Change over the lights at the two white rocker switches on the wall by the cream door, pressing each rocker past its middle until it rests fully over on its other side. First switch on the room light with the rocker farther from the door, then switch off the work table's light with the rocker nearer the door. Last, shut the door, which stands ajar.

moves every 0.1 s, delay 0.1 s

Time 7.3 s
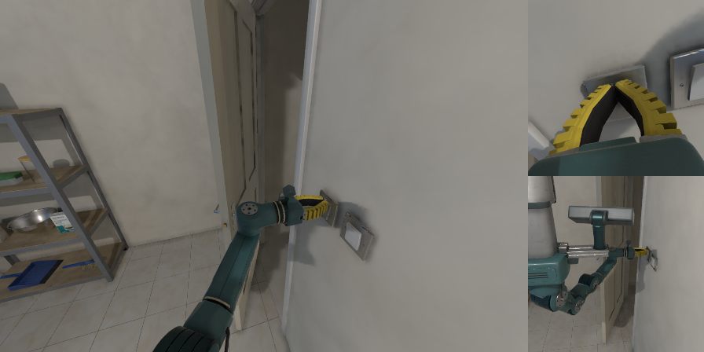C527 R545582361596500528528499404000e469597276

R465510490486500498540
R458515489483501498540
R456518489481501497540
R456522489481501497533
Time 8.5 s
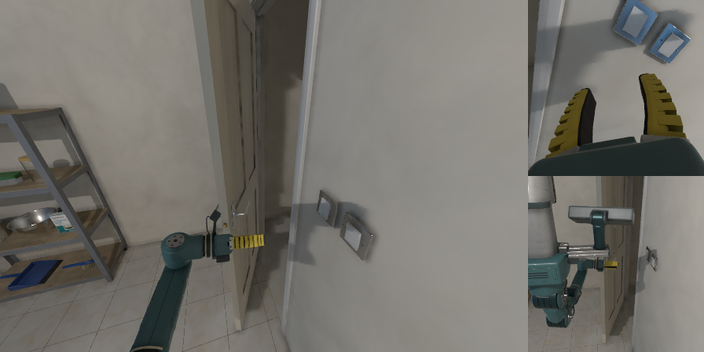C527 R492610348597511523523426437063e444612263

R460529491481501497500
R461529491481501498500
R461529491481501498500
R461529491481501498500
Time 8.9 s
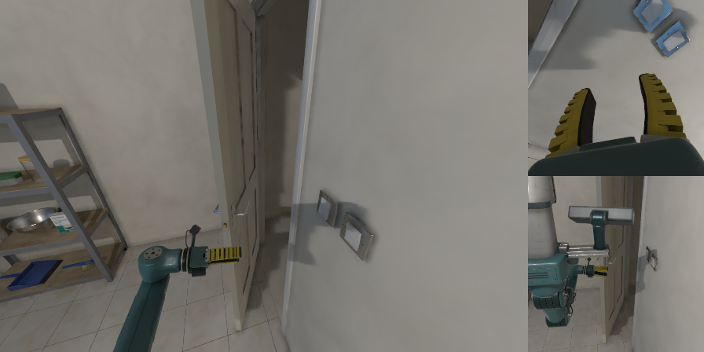C527 R477621345597513520520412456063e439613262

R461528491481501498500
R461528491481501498500
R462527491481501498500
R465524491483501498500
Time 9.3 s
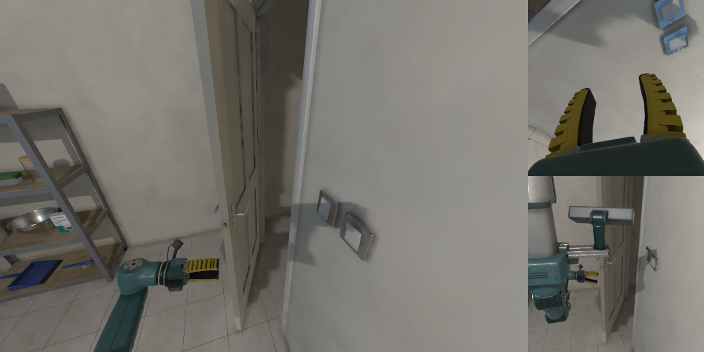C527 R461633341598514515516403483063e430613264

R471518492486500498500
R478513494489500499500
R488507496
hold
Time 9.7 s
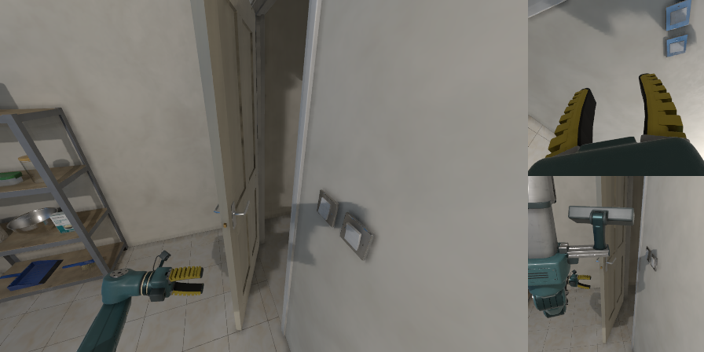C527 R449640338598513512513401501063e422611268

R500501500
hold
hold
hold
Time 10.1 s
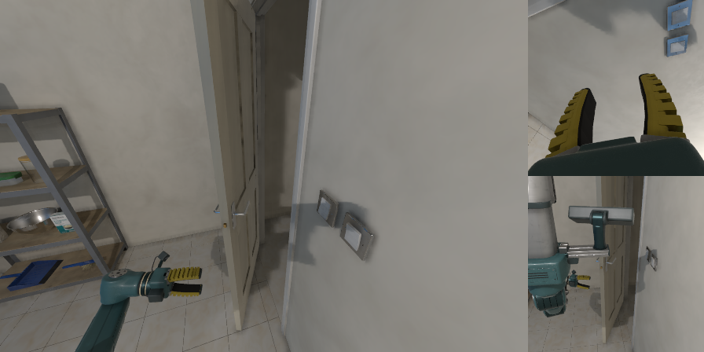C527 R449641338598514512514401501063e421610268

B500504500
B500512500
B500523500
B500532500
B499540500
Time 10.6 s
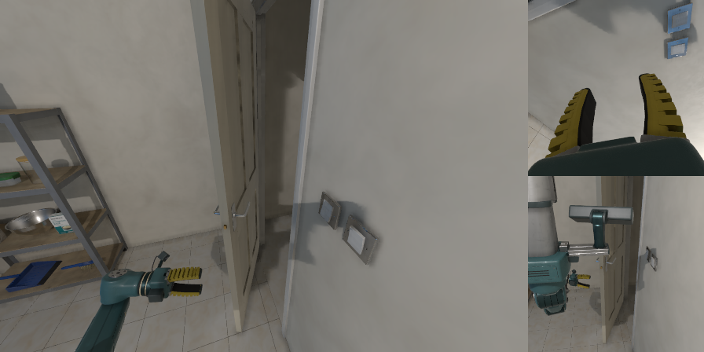C527 R449641338598514512514401501063e421610268

B499548500
B500555500
B499560500
B499564499
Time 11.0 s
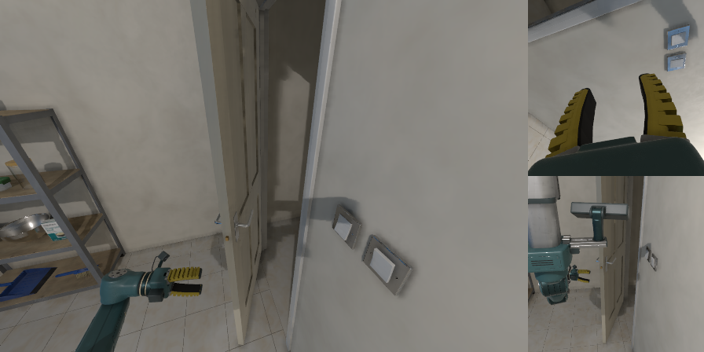C527 R449641338598514512514401501063e421610268

B499568499
B499570500
B499570500
B499570500
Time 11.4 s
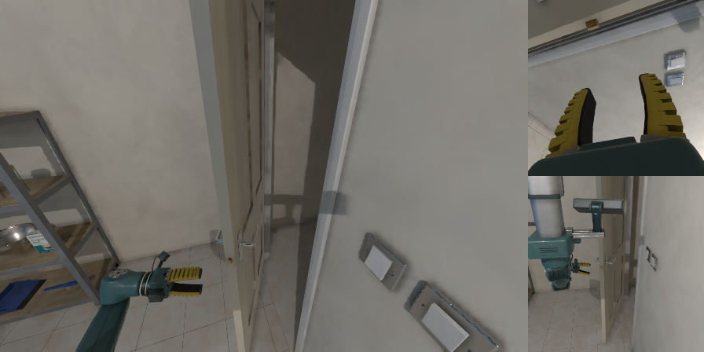C527 R449640338598514512514401501063e421610268

B499568500
B499565500
B499561500
B499556500
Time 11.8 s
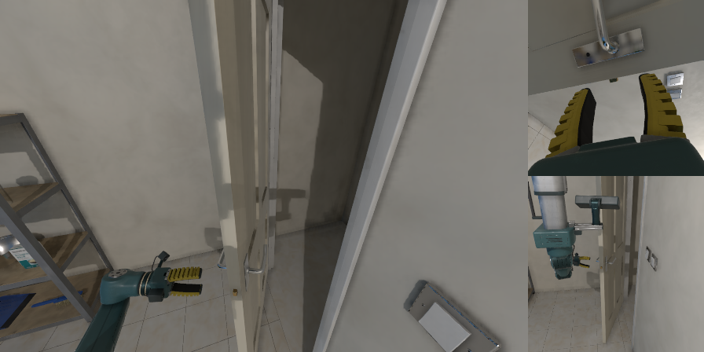C527 R449640338598514512514401501063e421610268

B499549500
B500541499
B500533499
B499525500
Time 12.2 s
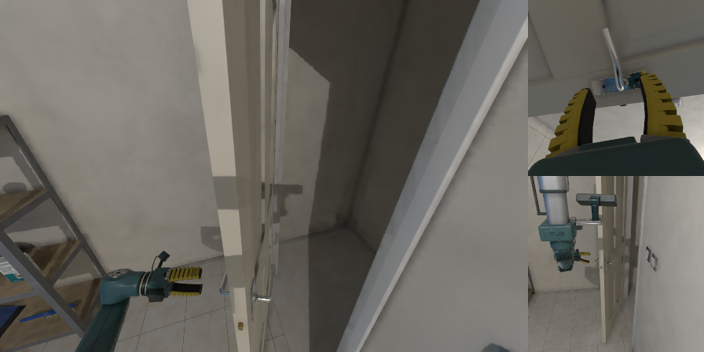C527 R449640338598514512514401501063e421610268

B499515500
B500506500
hold
hold
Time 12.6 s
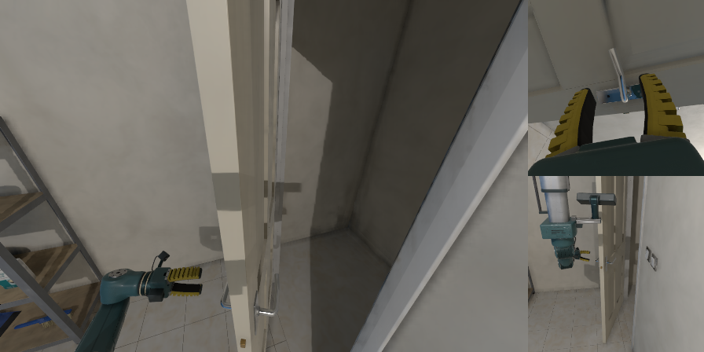C527 R449640338598514512514401501063e421610268

hold
hold
R513501502e509509497
R527502504
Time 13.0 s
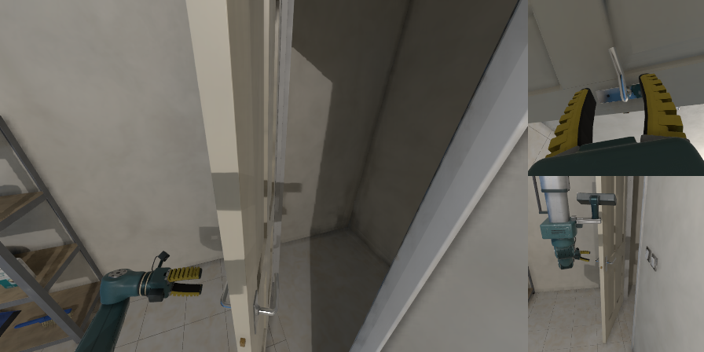C527 R449640338598514512514401501063e421610268

R540504506
R543504507500500500488
R539504505
R530503503500499499460
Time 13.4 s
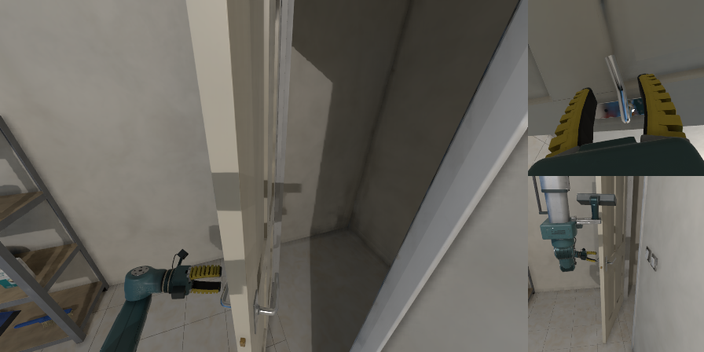C527 R466642340598514511514401501055e429614267

R518503502500499499460
R510502502500500500460
R504500501500500500468
hold
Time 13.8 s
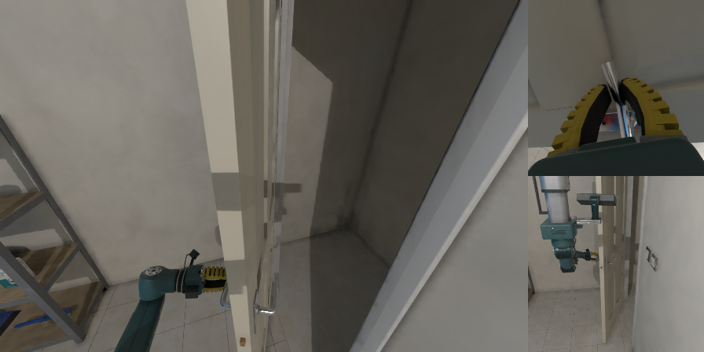C527 R473642341598514511514401502016e434616266

hold
hold
hold
R507503499497499500500e504506495
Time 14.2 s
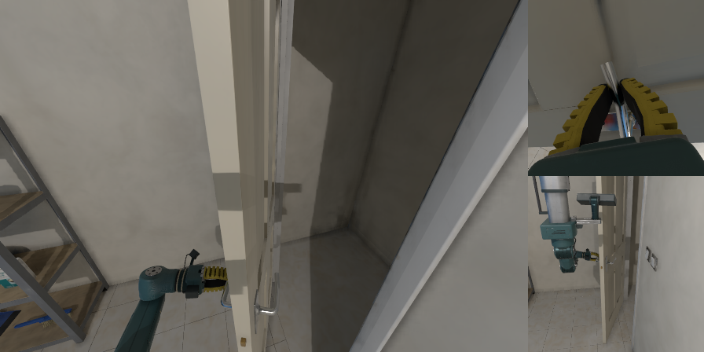C527 R473642341598514512514401502013e434616266

R516505497494497501500e510513489
R528507495492496501500
R537508494491495501500
R545509493490493500500
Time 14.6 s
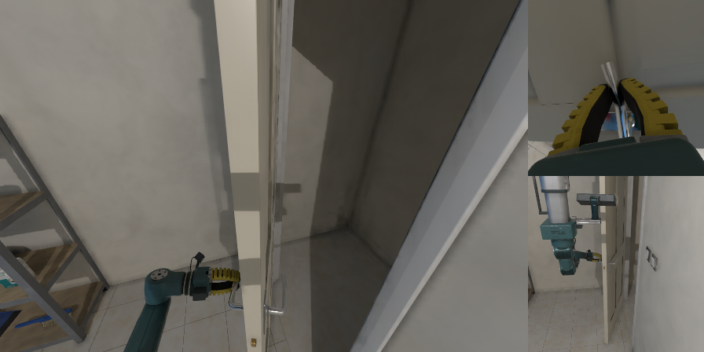C527 R482644339597517517515402515013e440621259

R550509494489492500500
R553509495489492500500
R553509496489492500500
R551510498488492499500
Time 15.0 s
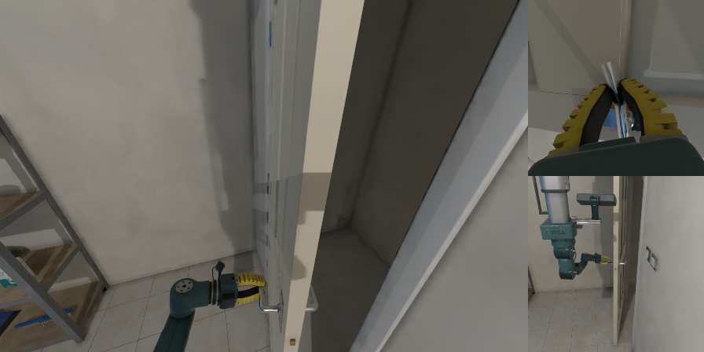C527 R501646337595521525512406530013e447624251

R550510499488492498500
R549509500489492498500
R547509501489492499500
R542509501489493499500
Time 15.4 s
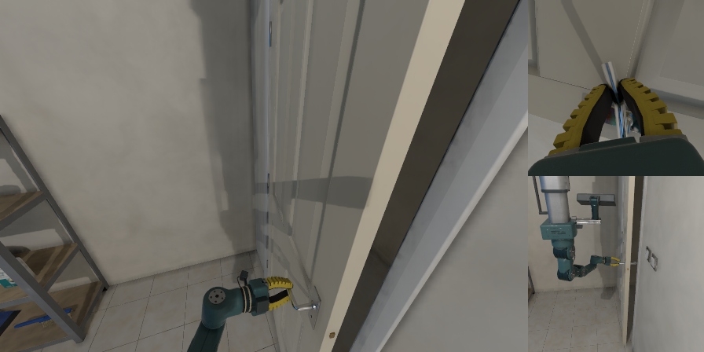C527 R525649337591524534504413549012e457626246

R537509501490494498500
R529508501491495498500
R524508500492496498500
R518506500495497499500
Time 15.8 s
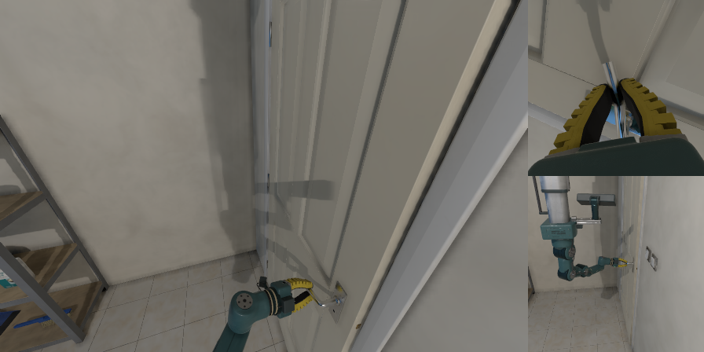C527 R538651338589526538498420559012e461625247

R513504500498498500500
R509504500
R507504499500499500500
hold
